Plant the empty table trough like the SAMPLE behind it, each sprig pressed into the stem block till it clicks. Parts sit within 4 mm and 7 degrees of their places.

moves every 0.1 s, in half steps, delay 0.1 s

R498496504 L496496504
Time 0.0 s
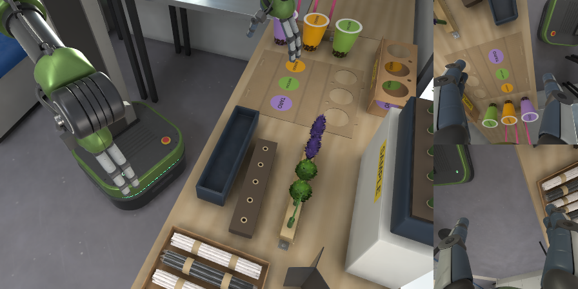C554 R442635335500600500573500432126t500425646i512574647m488574647e401549385 L535630427500600500427500568126t500575645i512426647m488426647e487543469

B503500500
B511500500
B521500500
B531500500
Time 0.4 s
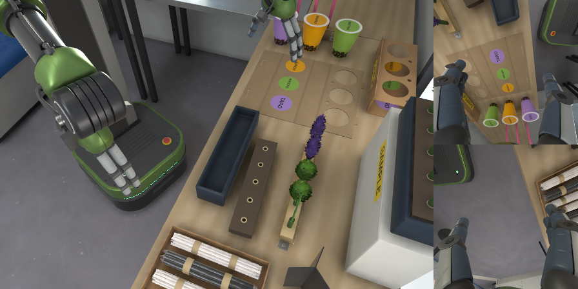C554 R446634332500600500573500432126t500425646i512574647m488574647e405549381 L538629423500600500427500568126t500575645i512426647m488426647e491542465

B538500501
B542500501
R500500500 B542500501
B538500500
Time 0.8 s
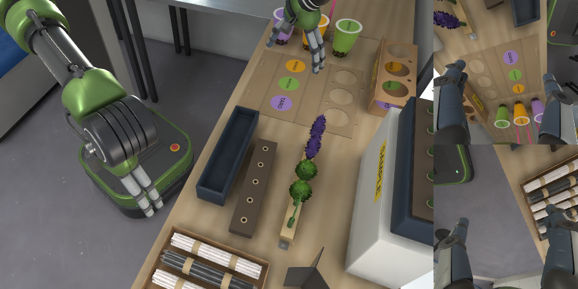C554 R459635320500600500573501432126t500425646i512574647m488574647e418548370 L551630412500600500427499568126t500575645i512426647m488426647e503541454

B532500500
B523500500
B513500500
hold
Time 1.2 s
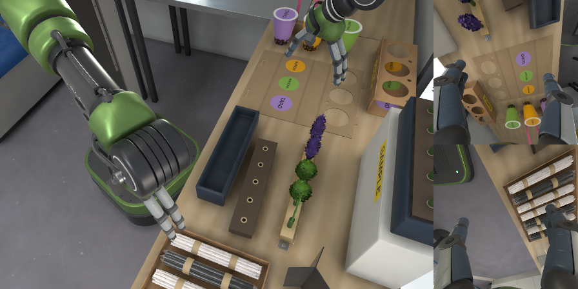C554 R467635313500600500573501432126t500425646i512574647m488574647e425550363 L559630404500600500427499568126t500575645i512426647m488426647e510543447

hold
hold
hold
hold
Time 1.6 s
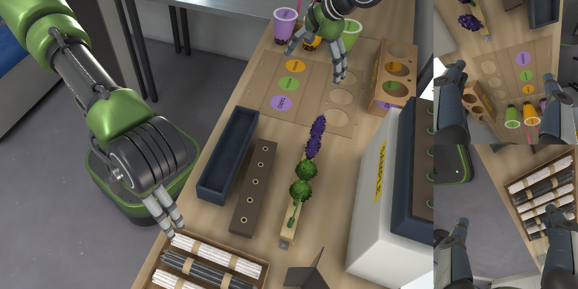C554 R466635313500600500573500432126t500425646i512574647m488574647e425549363 L558629405500600500427500568126t500575645i512426647m488426647e511542447

hold
hold
hold
hold
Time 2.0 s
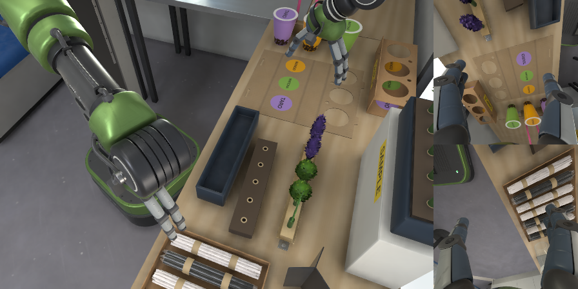C554 R466635313500600500573500432126t500425646i512574647m488574647e425549363 L559630405500600500427500568126t500575645i512426647m488426647e511542447

hold
hold
hold
hold
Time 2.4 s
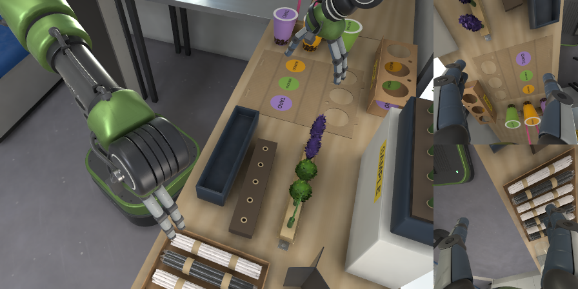C554 R466635313500600500573500432126t500425646i512574647m488574647e425549363 L558630405500600500427500568126t500575645i512426647m488426647e511542447

R498500504502502496500t500503500i500497500m500497500 L494498499496508500500t500497500i500504500m500504500
R497502506505506490500t500512500i500489500m500489500 L490502497490518501500t500488500i500512500m500512500
R495506510508510485500i500488500m500488500 L483506490480536502500t500488500i500512500m500512500
R495508513510514479500t500511499i500489499m500489499 L478508483472552501500t500489500i500511500m500511500
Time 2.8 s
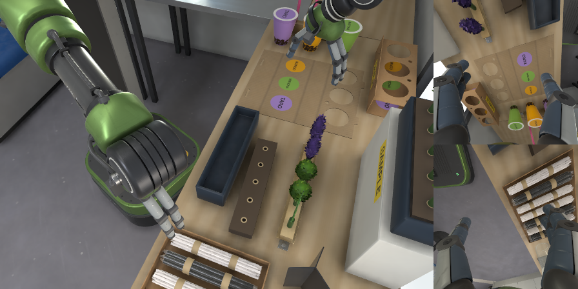C554 R466636314505600503571499430110t500436646i512563647m488563647e424550363 L558631403499600494435504576109t500564646i512437647m488437647e509546448

R496510516513516473500t500510499i500490499m500490499 L470510479468568502500t500496501i500503501m500503501
R496512518516520468500t500511500i500489500m500489500 L467512474464580502500t500483502i500513502m500513502
R496512522516526462500t500512500i500488500m500488500 L463512474466590500500t500496500i500503500m500503500
R495512526517530456500t500513500i500487500m500487500 L461514474466594500500t500482501i500514501m500514501
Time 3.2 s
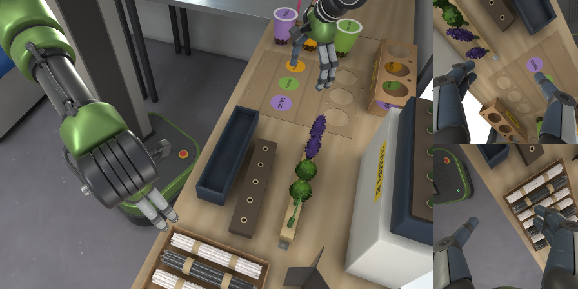C554 R466638316520597509563494423088t500447646i512552647m488552647e417556364 L553632399492597478467518593090t500553647i512446648m488446648e501555453

R495510526517534454500t500512500i500488500m500488500 L458514477470598499500t500506498i500496498m500496498
R495510526517534454500t500512500i500488500m500488500 L458512479474598497500
R497512524517536454500t500512500i500488500m500488500 L458512483479600494500
R499512524517536454500t500512500i500488500m500488500 L457512485483600492500
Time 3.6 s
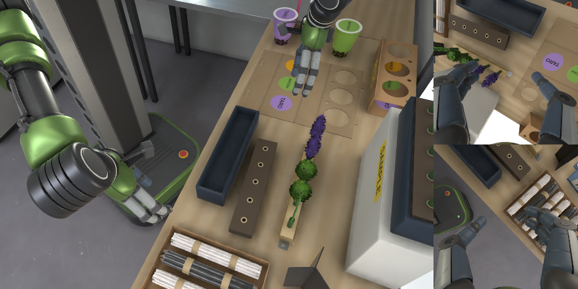C554 R466640320546588512545488412060t500461646i512538647m488538647e406564370 L546635395479593471520533592097t500557646i512443647m488443647e495561456

R499512524515538453500t500512500i500488500m500488500 L459512487487600491500
R499510524515538453500t500512500i500488500m500488500 L459512487489600487500
R499510524513540455500t500512500i500488500m500488500 L459512489492600485500
R501508524513540455500t500505499i500496499m500496499 L457510489494600481500
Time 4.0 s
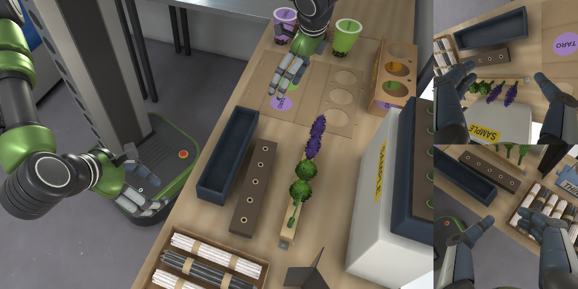C554 R467642323569572506522487403032t500475646i512524647m488524647e397571377 L540637392470593479567536565099t500559645i512442646m488442646e488565458

R501508524513540455500t500516494i500487496m500487496 L459510491498598478500
R502508522513538457500t500503499i500498499m500498499 L459510489499598472500
R502508522513536459500t500515495i500489497m500489497 L459508487500596468500
R500508518510534465500t500495503i500502502m500502502 L459506487500594464500
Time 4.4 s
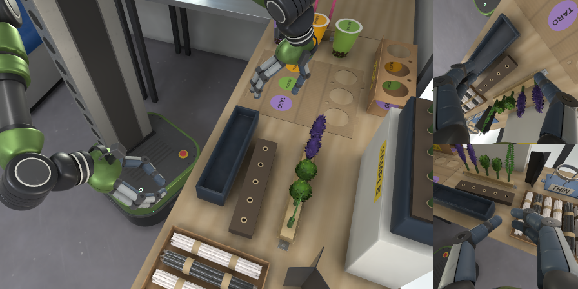C554 R468643326584554494498492400015t500485643i512517645m488517645e391575385 L533639391476597494595524518099t500559645i512442646m488442646e480570461

R500506516509528469500t500505498i500495499m500495499 L461502488500584464500
R500504514507524475500t500492503i500504502m500504502 L465500488500574466500
R501500510504518480500t500495502 L473500489499556472500
R499502510504514486500i500504502m500504502 L479500492498540480500
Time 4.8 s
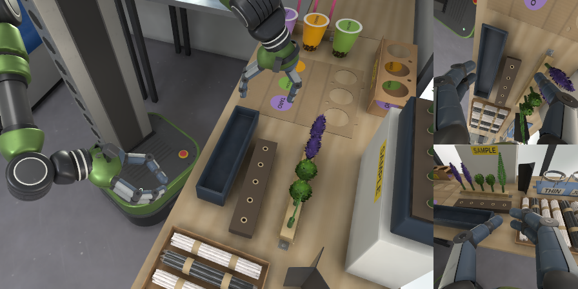C554 R468643328590541484483498401016t500483644i512516646m488516646e389577390 L528639388494600501597506476099t500559645i512442646m488442646e471575467

L488500497497524488500
hold
hold
R500498504500500498500 L498498502
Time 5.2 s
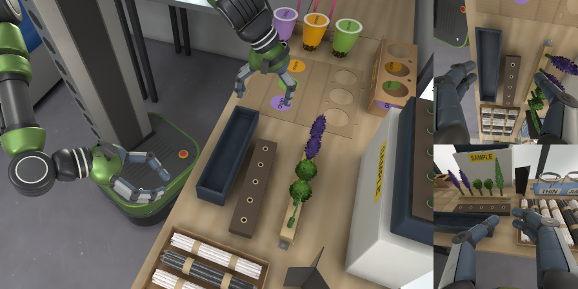C554 R468644328591538481479500402021t500481645i512518647m488518647e388578391 L527639388500600500594500465099t500559645i512442646m488442646e469576469

hold
hold
R500498502
hold
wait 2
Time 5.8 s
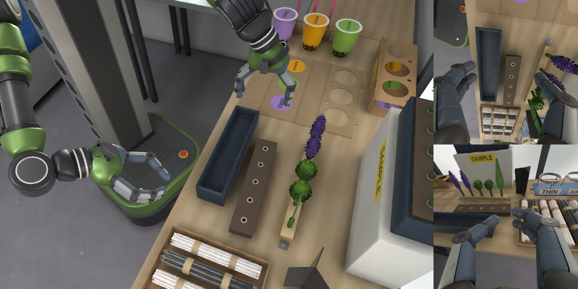C554 R469644328591537481480500402021t500481645i512518647m488518647e388577391 L527639388500600500594500466099t500559645i512442646m488442646e469576470

hold
R500496504 L500498504
R499496506
hold
L500498504
hold
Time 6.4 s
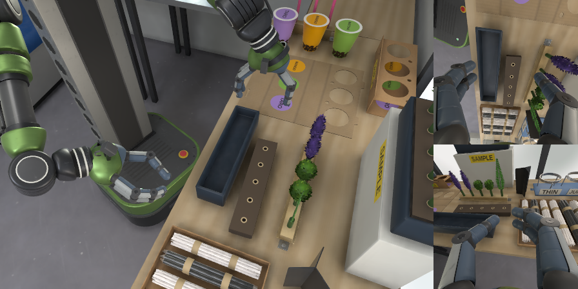C554 R469643329591537481480500402021t500481645i512518647m488518647e388578392 L527639388500600500594500466099t500559645i512442646m488442646e469576470

R500498502
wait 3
Re500508504 Le500506498
hold
Re497522510 Le500518500
R500496502e497526512 L500496502e500522498
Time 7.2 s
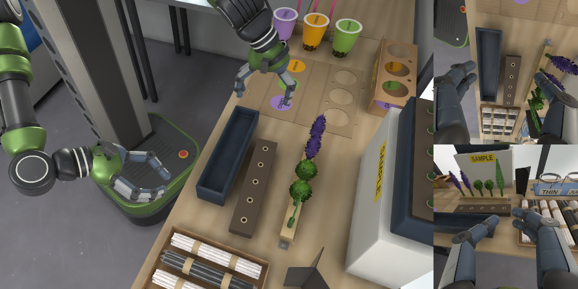C554 R469643329591537481480500402021t500481645i512518647m488518647e388579392 L527639388500600500594500466099t500559645i512442646m488442646e469577470

Re494532515 Le500528498
Re494536515 Le500530498
Re494538517 Le500534498
Re494542517 Le500538498
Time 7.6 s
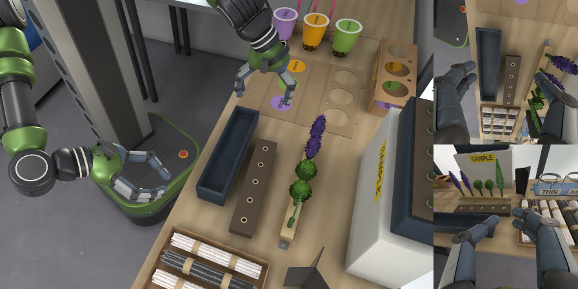C554 R469643329591538481479500402021t500481645i512518647m488518647e387585395 L527639388500600500594500466099t500559645i512442646m488442646e469582470

Re494546517 Le502540496
Re494550517 Le502544496
Re494552517 Le503546494
Re494554515 Le503548494
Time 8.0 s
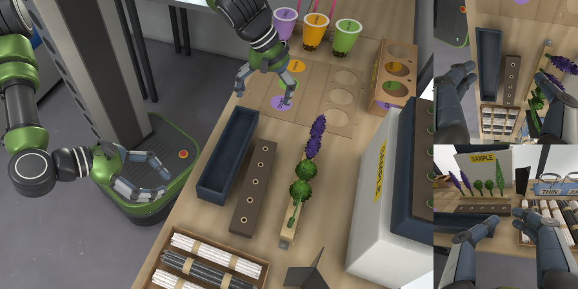C554 R469643329591538481479500402021t500481645i512518647m488518647e385593398 L527639388500600500594500466099t500559645i512442646m488442646e469589470

R500496502e494556515 Le503550492
Re495558513 Le505552492
Re495558511 Le505552490
Re497558510 Le505552489
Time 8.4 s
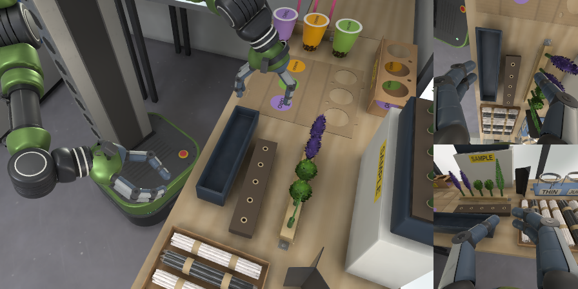C554 R469643329591538481479500402021t500481645i512518647m488518647e384602401 L527639388500600500594500466099t500559645i512442646m488442646e469598469

Re497558508 Le505552489
Re497558508 Le507552487
Re497558506 Le507550487
Re498556504 Le508550485
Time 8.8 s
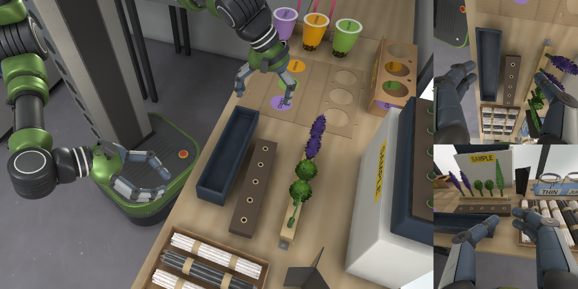C554 R469643329591538481479500402021t500481645i512518647m488518647e384611403 L527639388500600500594500466099t500559645i512442646m488442646e470606467

Re500556502 Le508548485
Re500556502 Le510548483
Re500556500 Le510548483
Re500556498 Le510548481
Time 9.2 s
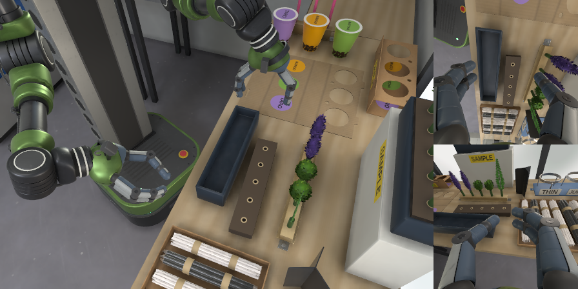C554 R469643329591538481479500402021t500481645i512518647m488518647e384620403 L527639388500600500594500466099t500559645i512442646m488442646e471614465

Re500556496 Le510546481
Re502556496 Le510546479
Re503556494 Le510546479
Re503556492 Le513544477
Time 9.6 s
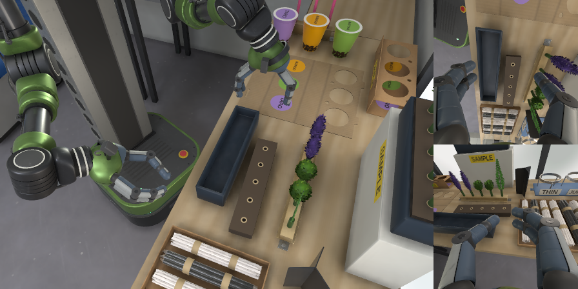C554 R469643329591538481479500402021t500481645i512518647m488518647e384630403 L527639388500600500594500466099t500559645i512442646m488442646e473622462

Re503556492 Le513544477
Re503554490 Le513542477
R500500502e503546490 Le510536479
Re503540492 Le510530483
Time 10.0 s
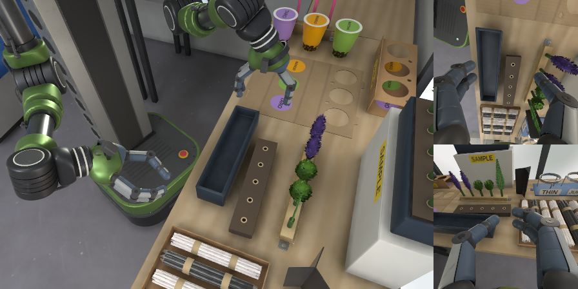C554 R469643329591537481479500402021t500481645i512518647m488518647e384638402 L527639388500600500594500466099t500559645i512442646m488442646e475628458

Re503532492 L500500502e508524485
Re503528492 Le507520487
Re503524494 Le505518490
hold
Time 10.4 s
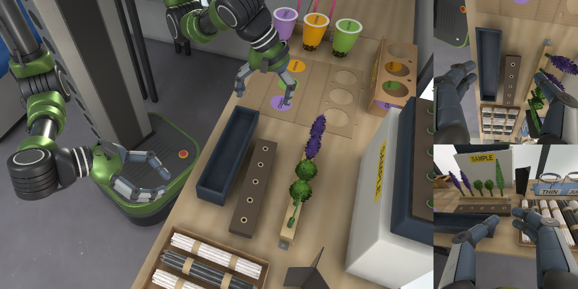C554 R469643329591537481479500402021t500481645i512518647m488518647e385643401 L527639388500600500594500466099t500559645i512442646m488442646e476632456

Re502514496 Le503510494
hold
hold
hold
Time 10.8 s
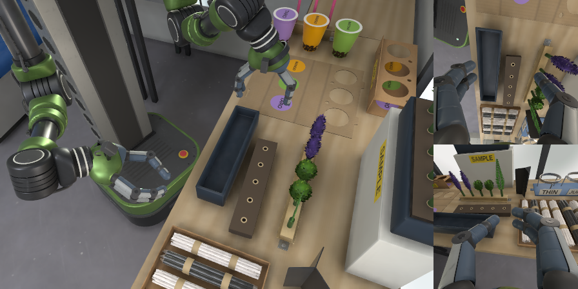C554 R469643329591537481479500402021t500481645i512518647m488518647e385645400 L527639388500600500594500466099t500559645i512442646m488442646e476633456

hold
L499508488t500499500i500501500m500501500
L497514470t500495501i500505501m500505501
L497526439t500499500i500501500m500501500
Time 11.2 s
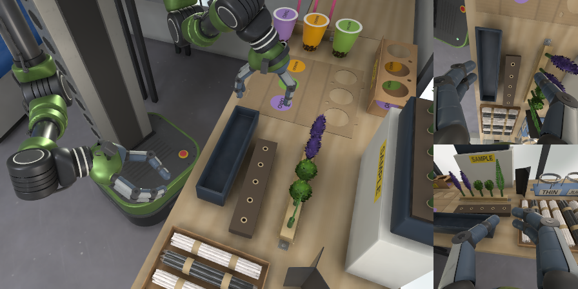C554 R469643329591537481480500402021t500481645i512518647m488518647e385645400 L527640386500600500594500466097t500558646i512443646m488443646e477633455

L495536415500498498500t500499500i500501500m500501500
R498500502 L494546393
L493552379
L494560375498498500500
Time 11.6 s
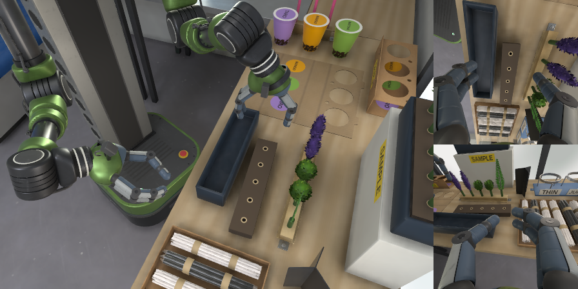C554 R469643329591537481479500402021t500481645i512518647m488518647e385645400 L526647370500600501594500466095t500557646i512444647m488444647e477628447

L495570379498496500500
L495578397
L495582419
L496572447
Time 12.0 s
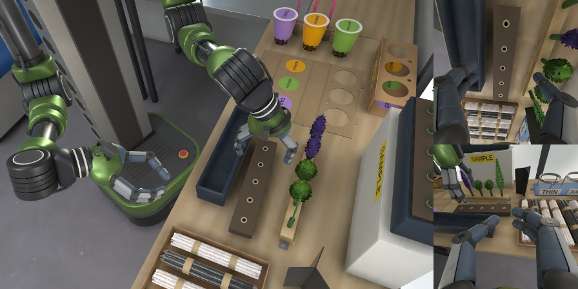C554 R468643329591537481479500402021t500481645i512518647m488518647e385645400 L525660351500600501595500468095t500557646i512444647m488444647e478620436

L497558472
L499534490
L500518498
hold
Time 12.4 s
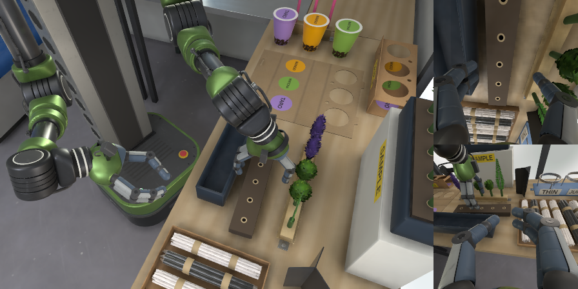C554 R468643329591537481480500402021t500481645i512518647m488518647e385645400 L525666348500600500595500468095t500557646i512444647m488444647e478618434

hold
hold
L500512504
L500526502
L500544504
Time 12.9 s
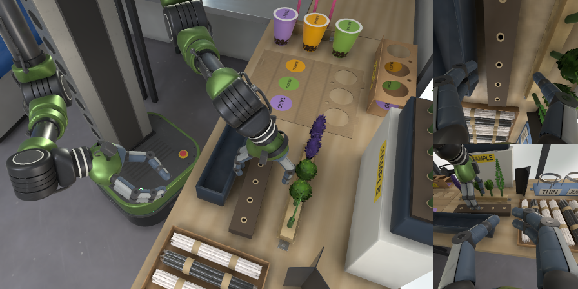C554 R468643329591537481480500402021t500481645i512518647m488518647e385645400 L525668348500600500595500468095t500557646i512444647m488444647e477618434

L500554502
L500550502
L500538502t500496500i500504500m500504500
L500522504t500488500i500512500m500512500
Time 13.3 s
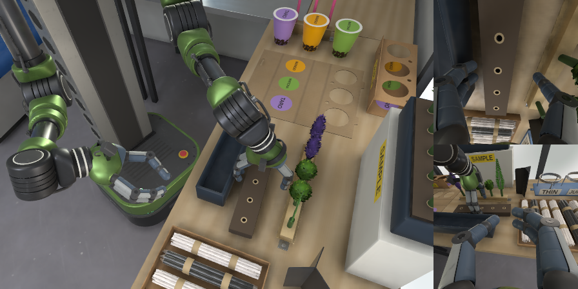C554 R468643329591537481480500402021t500481645i512518647m488518647e385645400 L525676348500600500595500468095t500557646i512444647m488444647e477618434

L500512504i500512500m500512500
Lt500488500i500512500m500512500
Lt500500499i500501500m500501500
L500500502t500497500i500502500m500502500
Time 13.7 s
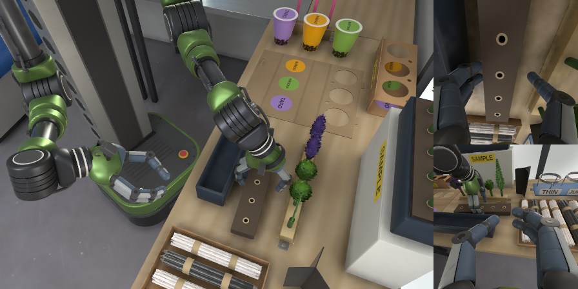C554 R468643329591537481480500402021t500481645i512518647m488518647e385645400 L525678348500600500595500468070t500544646i512456646m488456646e477618435

Lt500489499i500509500m500509500
Lt500483498i500514499m500514499
Lt500498500i500503500m500503500
Lt500500501i500505500m500505500
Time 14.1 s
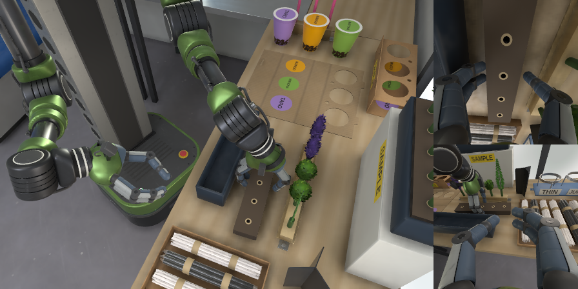C554 R468643329591537481480500402021t500481645i512518647m488518647e385645400 L525678348500600500595500468054t500535645i512464646m488464646e477618435

Lt500495500
Lt500486498i500509499m500509499
Lt500481496i500512498m500512498
Lt500483496i500513498m500513498
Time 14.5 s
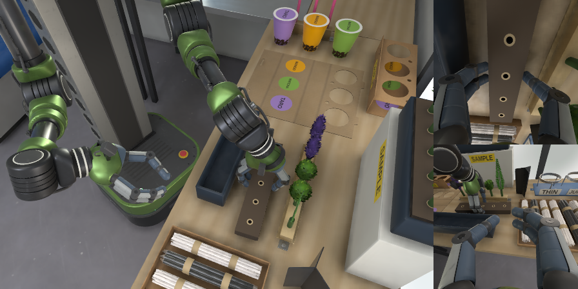C554 R468643329591537481480500402021t500481645i512518647m488518647e385645400 L525678348500600500595500468052t500534645i512465647m488465647e477618435

L500496504t500483496i500514497m500514497
L500484504
L500468504
L498444504
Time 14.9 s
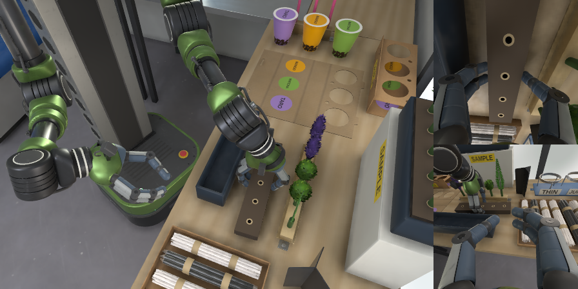C554 R468643329591537481480500402021t500481645i512518647m488518647e385645400 L525676348500600500595500468051t500534645i512465646m488465646e477618435

L495426508
L488416517
L479416530500502500500
L467430549500504500500
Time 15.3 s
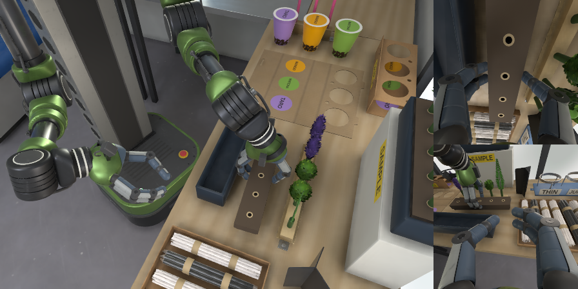C554 R468643329591537481480500402021t500481645i512518647m488518647e385645400 L524666349500600500595500468051t500534645i512465646m488465646e476620436

L453448565
L441472582500506500500
L434486591500506500500
L436496590
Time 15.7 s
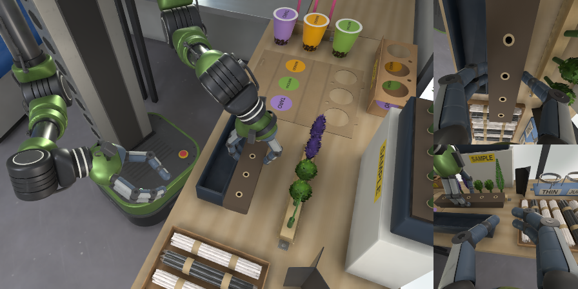C554 R468643329591537481480500402021t500481645i512518647m488518647e385645400 L515658361501600499594499465051t500534645i512465646m488465646e471629446

L441500582502504500500
L455500563
L469500547502502502500
L481500528
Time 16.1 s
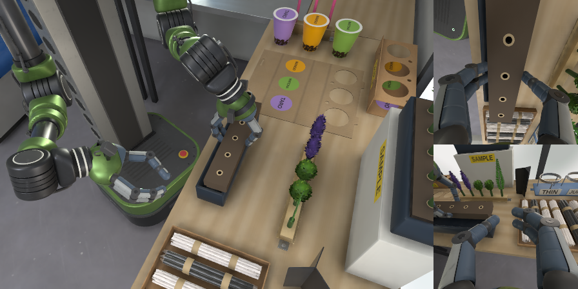C554 R468643329591537481480500402021t500481645i512518647m488518647e385645400 L508658371501600500593499464051t500534645i512465646m488465646e467635455

hold
hold
hold
L500498502
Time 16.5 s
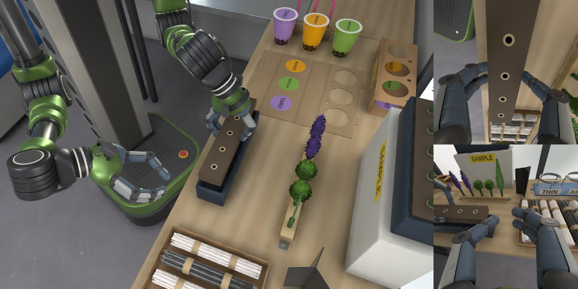C554 R468643329591537481480500402021t500481645i512518647m488518647e385645400 L506658374500600500593500463051t500534645i512465646m488465646e466636456

hold
L510498505
L523500511
L544500521500500502500
L565502531500500504500
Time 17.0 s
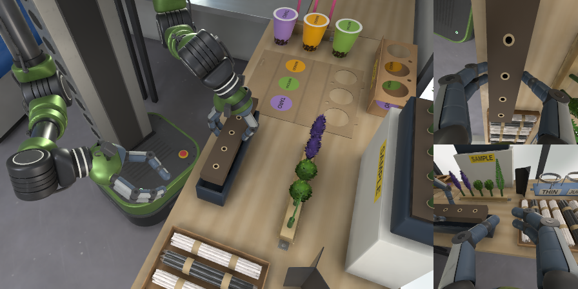C554 R468643329591537481480500402021t500481645i512518647m488518647e385645400 L509659375500600500593500463051t500534645i512465646m488465646e467636457

L576502537500500504500
L573502534500500504500
L555506526499500506500
L532512518499500508500
